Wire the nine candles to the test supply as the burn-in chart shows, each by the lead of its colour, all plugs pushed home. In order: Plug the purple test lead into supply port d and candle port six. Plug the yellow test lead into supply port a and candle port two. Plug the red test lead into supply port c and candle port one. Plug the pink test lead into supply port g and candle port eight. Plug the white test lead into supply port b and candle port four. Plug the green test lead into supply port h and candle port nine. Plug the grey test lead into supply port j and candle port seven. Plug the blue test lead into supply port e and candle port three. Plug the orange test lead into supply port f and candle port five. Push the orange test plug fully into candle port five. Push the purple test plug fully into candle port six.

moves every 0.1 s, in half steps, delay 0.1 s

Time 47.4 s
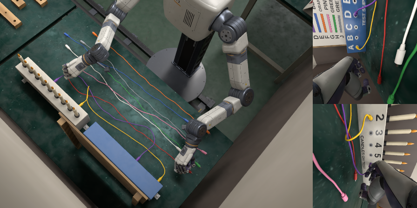C569 R416859431436567538447498415010t518529607i518564607m507544574r490540566l479539559e475845511 L566858303539566436585500553009t518470606i518435608m507457574r490459566l479460560e632839395

R493530507501534501500 L511520500499468501500
R496518504500526500500 L506514500499476501500
R497508503500516500500 L503508500500486500500
Ri500499501
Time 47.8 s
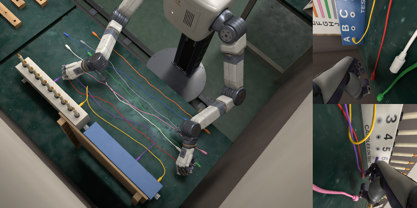C569 R415865433448567553427498431010t518529607i518565607m507544574r490540566l479539559e479846502 L570862304552567447570502571009t518470606i518435608m507457574r490459566l479460560e624844398

hold
hold
hold
Ri500499499
hold
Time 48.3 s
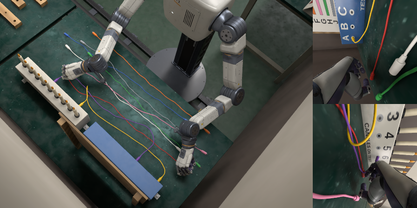C569 R415865433448567554426498432010t518529607i517564609m507544574r490540566l479539559e479846502 L570862304553567447570502572009t518470606i518435608m507457574r490459566l479460560e624844398

L501498501
L503496503
hold
hold
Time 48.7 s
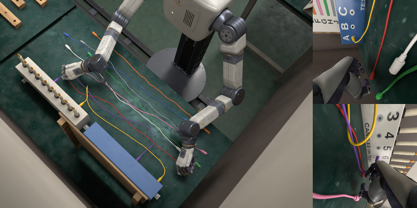C569 R415865433448567554427498432010t518529607i518564608m507544574r490540566l479539559e479846502 L570862304553567447570502572009t518470606i518435608m507457574r490459566l479460560e624844398

hold
R492504491500506500500t500501500i500499500 L501508501i500501499
R484506483500512500500 L503518500t500497499i501504498m500500499r500500499l500500499
R481508477500516500500 L503526500t500499500i500501499m500500501r500501500l500501500
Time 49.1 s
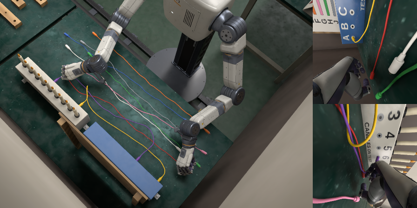C569 R414866432450567555425498434009t518530607i518563608m507544574r490540566l479539559e479845501 L571863304553566447570502572008t518470606i518436608m507457574r490459566l479460559e624844398

R484510480500514500500 L501526499t500498499i500502499m499500500
R489512486500510500500 L500524500t500496499i500504499m500500498r500500497l500500498
R493516493t500500499i500501501 L500522500500498500500t499497501i500503501m500499500r500499500l500499500
R497520494t500503498i500500501r500500499l500500499 L499516499t499497501i500503501r500500501l500500501
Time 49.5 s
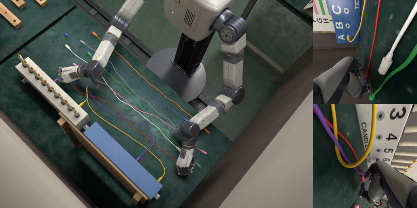C569 R411866429454566559419497441007t518530607i518560606m507543574r490540566l479539559e479842493 L571867305553567447570502572003t518466605i518440606m506457572r490460564l479461558e624845400

R500526494t500505498i500497500m500500497r500500497l501500497 L496510498t500498501i500498501r500500502
R503526494t500505498i501495499 Lt500502500i500500501
R503516497t500502499i501496499m500500497r500500497l501500497 L497504500t501500499i500503499r500500499l500500499
Rt500502500i500497500m500500497r500500497l500500498 Lt502497498i501506498m500500497r500500497l501500497
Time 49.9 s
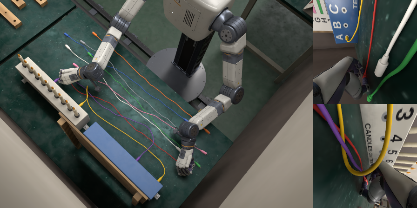C569 R411869428454567559419497441002t518534605i518559606m507543571r490540563l479539557e480842492 L571869304553566447569502572003t517466606i518440608m506456574r490460566l478461560e624846400

Rt501503499i501496499m500500497r500500497l500500498 Lt501494497i501507497
Rt501504499i501495498m500500497r500500497l500501498 Lm500500497r500500497l501499497
Rt501505499i501494498m500500497l500501498 Lt501494498i501506498m500500497r500500497l501499497
Ri501494498m500500497r500501498l500501498 Lm500500497
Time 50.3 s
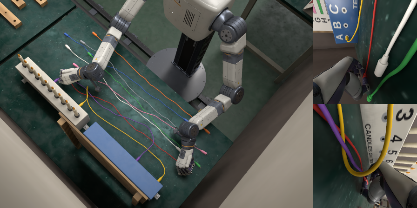C569 R411869428454567559419497441001t517535605i518559607m507543567r490540560l479540554e480842492 L571869304553567447569502572001t517465605i518442607m507456570r490460563l479461556e624846400

Rt501505498m500501498r500501498l500501498 Lm500500497r500500497l500500498
R500508500i501493498m500501498 Lt501493497m500500497l500500498
R501504501t501507497i501491496r499501499 L500500500t502489495i502510495m500500497r500499497
R505498506t502508496i502491496m500501500 L499492501t502485492i503514492m500500497l500499498
